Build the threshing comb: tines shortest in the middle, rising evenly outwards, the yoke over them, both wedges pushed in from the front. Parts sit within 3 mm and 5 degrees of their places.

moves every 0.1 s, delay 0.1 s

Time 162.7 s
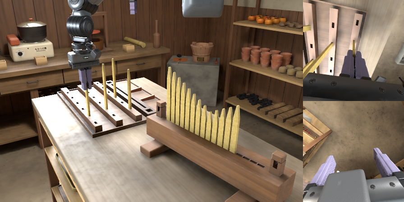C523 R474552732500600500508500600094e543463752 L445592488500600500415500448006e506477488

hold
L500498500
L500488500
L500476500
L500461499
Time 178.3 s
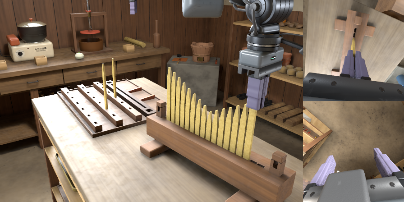C523 R474552732500600500508500600094e543463752 L563570397500600500424500435006e561477476

hold
hold
L500508500
L500517500
L500518500
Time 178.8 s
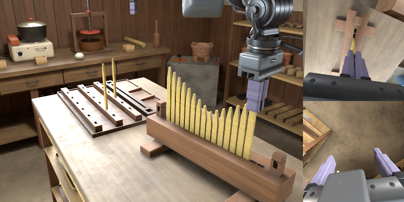C523 R474552732500600500508500600094e543463752 L563574397500600500424500435006e561480476

L500512500500500500514
L500506500
hold
hold
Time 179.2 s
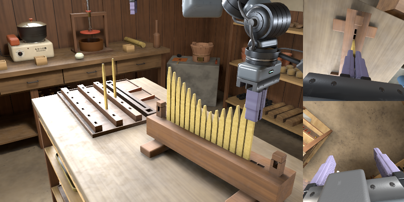C523 R474552732500600500508500600094e543463752 L562577397500600500424500435006e561482475

hold
L500500500
L500498500
L500486500
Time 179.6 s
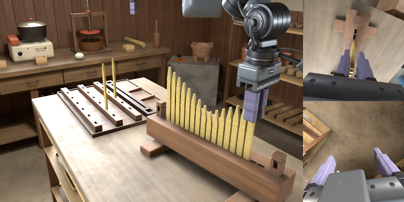C523 R474552732500600500508500600094e543463752 L562577397500600500424500435020e561482475

L500472500
L499463501
L497462505
L489474516
